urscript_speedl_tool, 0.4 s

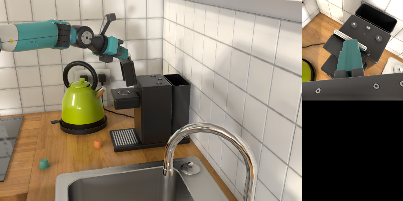R -97 255 1095, 65 44 62, 75 -24 -62, 0. Camera 615, 0 37 93, 100 0 0

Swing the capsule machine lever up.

speedl(in_tool([0.036, 0.052, 0.052, -0.03, 0.13, 0.09]), a=5)
rq_move(254)
